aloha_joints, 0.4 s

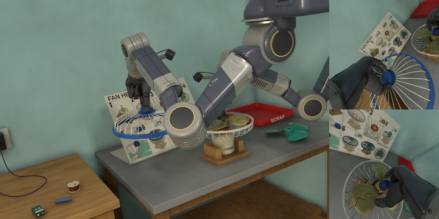R joints -55 41 -2 79 -37 -107 64, 435 121 174, 0 0 -100, 92 -38 0, 47, tips 15 4 124, 15 89 125, 6 43 74, -10 40 66, -21 39 60. L joints 82 60 -53 99 73 -91 -19, 443 410 271, 0 0 -100, -94 34 0, 33, tips 17 -22 124, 24 -71 125, 6 -71 125, -10 -43 56, -22 -42 51. Torso joints 595. Base. Camera -560 848 541, 86 -43 -25, -47 -87 -12
[1.425, 1.047, -0.931, 1.722, 1.267, -1.589, -0.326, 0.35, 0.017, -0.022, 0.124, 0.024, -0.071, 0.125, 0.006, -0.071, 0.125, -0.010, -0.043, 0.056, -0.022, -0.042, 0.051, -0.954, 0.718, -0.036, 1.371, -0.640, -1.876, 1.111, 0.49, 0.015, 0.004, 0.124, 0.015, 0.089, 0.125, 0.006, 0.043, 0.074, -0.010, 0.040, 0.066, -0.021, 0.039, 0.060, 0.595, 0.000, 0.000, 0.000]

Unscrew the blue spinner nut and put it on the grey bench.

[1.426, 1.048, -0.930, 1.722, 1.268, -1.589, -0.326, 0.19, 0.021, -0.060, 0.109, 0.020, -0.048, 0.118, 0.007, -0.052, 0.117, -0.010, -0.043, 0.056, -0.021, -0.042, 0.051, -0.927, 0.708, -0.032, 1.396, -0.639, -1.871, 1.079, 0.49, 0.015, 0.004, 0.124, 0.015, 0.089, 0.125, 0.006, 0.043, 0.074, -0.010, 0.040, 0.066, -0.021, 0.039, 0.059, 0.595, 0.000, 0.000, 0.000]
